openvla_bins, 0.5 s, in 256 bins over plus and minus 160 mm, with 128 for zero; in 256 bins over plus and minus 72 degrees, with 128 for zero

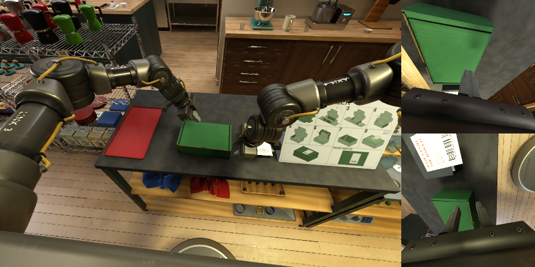R 145 55 628, -12 33 94, -6 94 -34, 36. L -15 -65 729, 45 48 75, 14 -87 47, 0. Base. Camera 656, 0 -64 -77

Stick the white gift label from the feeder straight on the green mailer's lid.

188 146 109 165 111 128 83 129 120 135 128 128 127 0 128 128 128
